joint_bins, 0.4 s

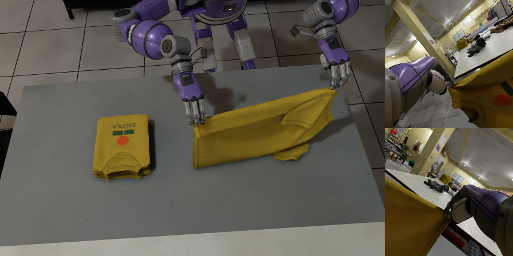R joints 139 61 -85 92 -123 50 -138, 699 -316 291, 51 0 -86, 86 0 51, 0, tips 15 46 121, 20 59 126, 4 55 125, -12 50 122. L joints 135 36 -80 97 40 -72 65, 699 105 292, 50 0 -86, -86 0 -50, 0, tips 14 -51 120, 21 -54 125, 3 -53 124, -12 -49 122. Torso joints 273. Base. Camera 1371 -465 1237, -56 10 -82, 26 96 -6

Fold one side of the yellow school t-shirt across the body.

125 133 127 136 127 130 132 0 128 128 128 128 128 128 128 128 128 128 128 128 125 131 127 136 128 125 132 2 128 128 128 128 128 128 128 128 128 128 128 128 129 128 128 128
